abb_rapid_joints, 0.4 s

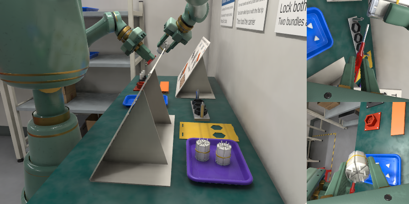R joints 75 30 -89 74 -76 71 -52, 482 -46 252, -20 70 -68, 80 -28 -52, 36. L joints 27 14 -61 114 35 -81 -63, 394 -71 214, 51 -52 -68, 20 -70 68, 12. Torso joints 466. Base. Camera -136 -860 360, 53 78 -33, 82 -57 -1
T_ROB_R: MoveAbsJ [74.6,30.1,-89.2,74.4,-75.5,71.1,-51.9], vmax, fine, tool0;
T_ROB_R: g_MoveTo 36.3;
T_ROB_L: MoveAbsJ [26.9,13.8,-60.5,114.1,34.8,-81.5,-63.3], vmax, fine, tool0;
T_ROB_L: g_MoveTo 11.7;
Set_torso [465.9];
Set_base [0.0,0.0,0.0];

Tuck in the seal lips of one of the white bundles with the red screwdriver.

T_ROB_R: MoveAbsJ [76.3,30.3,-92.3,74.6,-72.2,68.9,0.1], vmax, fine, tool0;
T_ROB_R: g_MoveTo 0.0;
T_ROB_L: MoveAbsJ [27.1,13.7,-60.5,113.7,34.8,-81.1,-63.4], vmax, fine, tool0;
T_ROB_L: g_MoveTo 0.0;
Set_base [0.0,-0.3,0.0];
